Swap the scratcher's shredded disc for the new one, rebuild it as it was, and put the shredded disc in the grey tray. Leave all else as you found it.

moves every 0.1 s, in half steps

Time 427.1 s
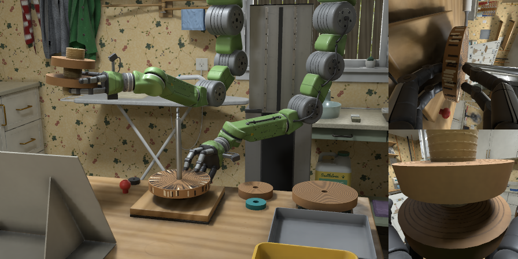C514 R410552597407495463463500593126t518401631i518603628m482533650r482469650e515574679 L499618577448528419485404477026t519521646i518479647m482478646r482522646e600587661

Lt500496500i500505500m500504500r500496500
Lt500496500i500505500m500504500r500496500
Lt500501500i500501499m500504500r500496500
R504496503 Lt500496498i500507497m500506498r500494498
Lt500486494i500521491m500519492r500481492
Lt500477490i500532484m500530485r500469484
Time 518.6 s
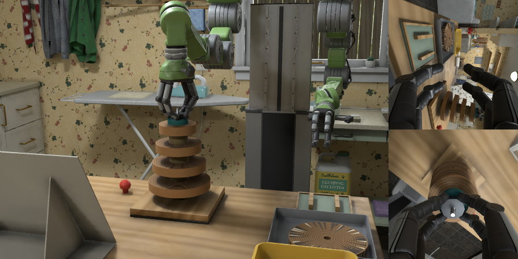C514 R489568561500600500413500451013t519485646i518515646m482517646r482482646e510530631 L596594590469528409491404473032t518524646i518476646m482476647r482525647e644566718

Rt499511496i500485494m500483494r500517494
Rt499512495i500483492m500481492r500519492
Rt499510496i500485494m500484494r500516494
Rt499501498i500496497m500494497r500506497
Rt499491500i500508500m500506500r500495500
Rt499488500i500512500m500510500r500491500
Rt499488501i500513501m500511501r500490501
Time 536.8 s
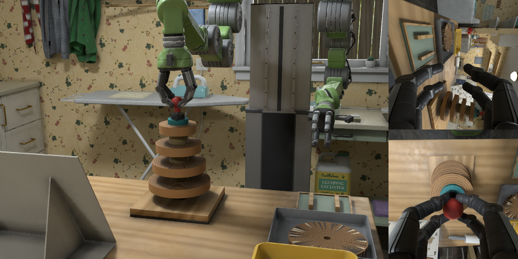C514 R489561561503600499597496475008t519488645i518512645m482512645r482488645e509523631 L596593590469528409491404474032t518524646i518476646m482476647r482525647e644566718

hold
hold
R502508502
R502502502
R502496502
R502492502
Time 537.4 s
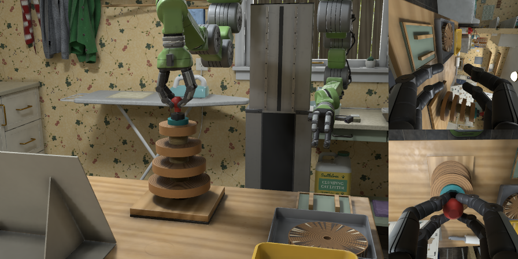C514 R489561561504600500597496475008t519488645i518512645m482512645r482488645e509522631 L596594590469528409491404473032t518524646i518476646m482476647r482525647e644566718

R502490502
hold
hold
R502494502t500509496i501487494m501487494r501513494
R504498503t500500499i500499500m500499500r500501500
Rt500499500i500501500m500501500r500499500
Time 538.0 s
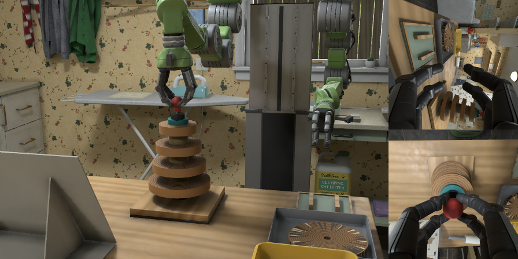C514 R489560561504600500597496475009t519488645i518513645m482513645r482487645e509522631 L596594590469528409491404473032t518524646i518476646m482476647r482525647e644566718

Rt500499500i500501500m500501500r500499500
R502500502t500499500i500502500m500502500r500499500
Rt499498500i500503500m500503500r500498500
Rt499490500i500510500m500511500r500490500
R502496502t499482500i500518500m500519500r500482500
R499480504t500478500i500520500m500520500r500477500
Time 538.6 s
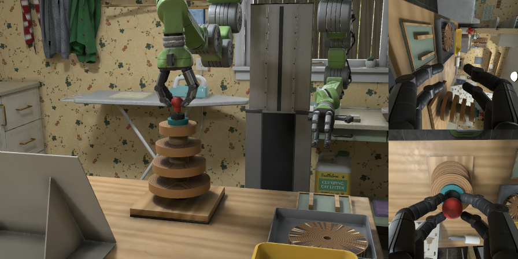C514 R490560561504600500597496475025t519479646i518520646m482520646r482480646e509522631 L596594590469528409491404473032t518524646i518476646m482476647r482525647e644566718

R497464508t500483500i500518500m500517500r500482500
R492456521491504503500t500491501
R488458538485506508500m500505501
R484470558478508511500i500502501e511530569
R480482570474510512500e513550583
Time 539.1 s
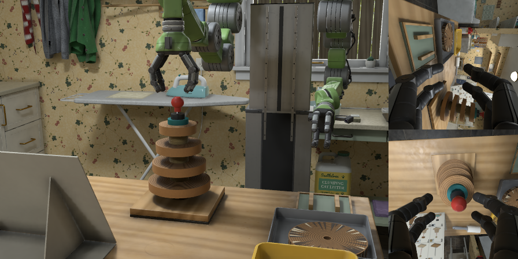C514 R487551568499599488596498472066t518459647i518541646m482541647r482459646e511522641 L596594590469528409491404473032t518524646i518476646m482476647r482525647e644566718

R478488573472512512500r500500501
R478490571471512514500
R476490569473512514500e511574567
R476490569474512512500e509578558
R478492569474510512500e509572558
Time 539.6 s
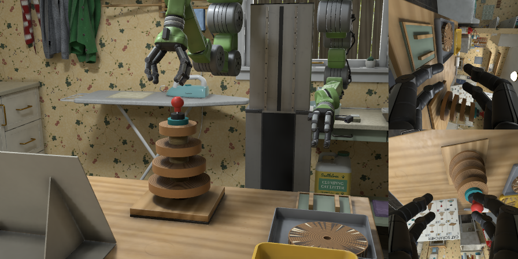C514 R481547585486592464593500462066t518459647i518541647m482541647r482459647e514542662 L596594590469528409491404474032t518524646i518476646m482476647r482525647e644566718

R481494568476510512500
R485494554480510511500
R490496537487506506500
R495498519493504503500
hold
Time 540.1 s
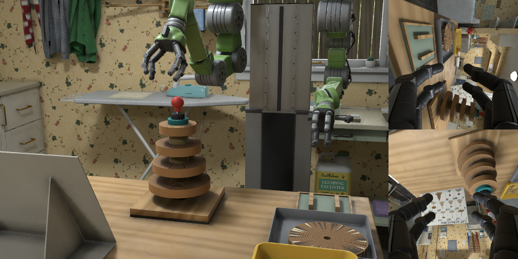C514 R476545598474582448589500455066t518459647i518541647m482541647r482459647e516554672 L596593590469528409491404474032t518524646i518476646m482476647r482525647e644566718

R500500500502500500500
hold
hold
hold
hold
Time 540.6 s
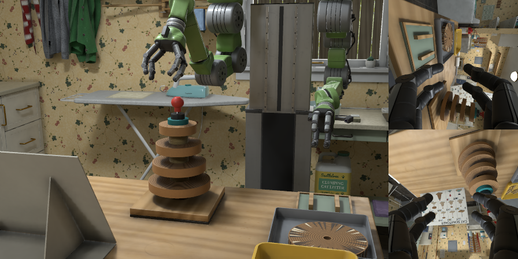C514 R476545598474582449589500455066t518459647i518541647m482541647r482459647e516554672 L596594590469528409491404474032t518524646i518476646m482476647r482525647e644566718

hold
hold
hold
hold
hold
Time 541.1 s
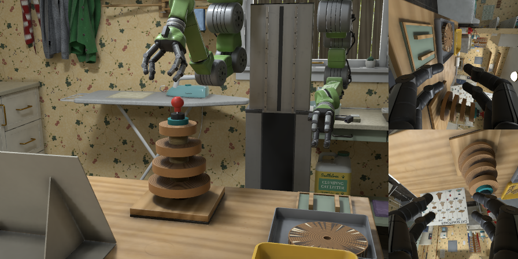C514 R476545598474582449589500455066t518459647i518541647m482541647r482459647e516554672 L596594590469528409491404474032t518524646i518476646m482476647r482525647e644566718

hold
hold
hold
hold
hold
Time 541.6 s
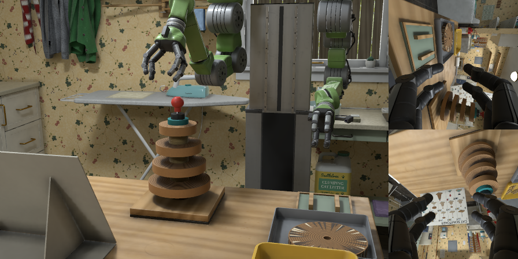C514 R476545598474582449589500455066t518459647i518541647m482541647r482459647e516554672 L596594590469528409491404474032t518524646i518476646m482476647r482525647e644566718

done
